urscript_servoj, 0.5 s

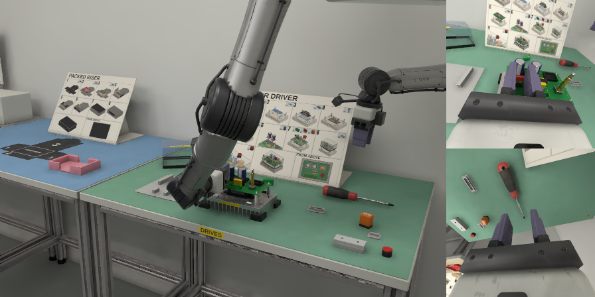R joints 17 39 -68 115 -153 80 33, 292 -148 1028, 7 6 -100, 57 -82 0, 35. L joints -6 21 -11 56 142 -64 42, 366 256 958, 64 -77 1, -77 -64 0, 18. Torso joints 691. Base. Camera -701 651 1349, 90 -34 -28, -35 -94 1
servoj([0.2948, 0.6843, -1.1837, 2.0113, -2.6666, 1.3986, 0.5779]) # right
rq_move(159) # right
servoj([-0.1070, 0.3602, -0.1951, 0.9717, 2.4785, -1.1197, 0.7339]) # left
rq_move(206) # left
set_torso([0.691])
set_base([0.000, 0.000, 0.0000])

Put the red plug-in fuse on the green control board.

servoj([-0.0971, 0.3531, -0.1953, 0.9461, 2.4770, -1.1315, 0.7232]) # left
rq_move(228) # left
set_base([0.000, 0.000, 0.0002])
